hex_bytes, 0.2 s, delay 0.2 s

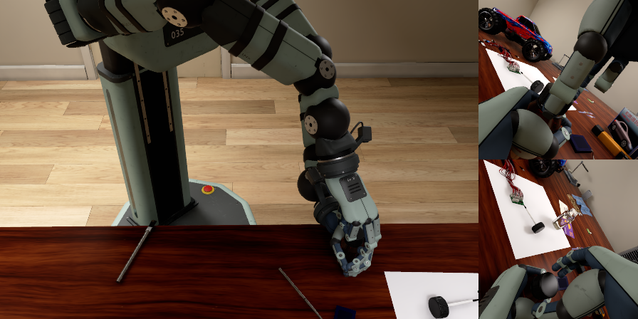R 189 572 477, 1 100 0, 43 -1 -90, 49, tips 13 8 105, 20 69 105, 5 70 105, -8 33 55. L 183 617 442, -33 10 -94, -94 0 33, 0, tips 12 -32 100, 17 -38 101, 4 -35 99, -9 -37 98. Camera 659, 0 65 76, 100 1 0

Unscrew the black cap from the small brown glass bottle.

80980180180280081B6548008008008008008008008008008008008008008007FF800800800FFF80C7FF80C80080080080080080080680B7F4
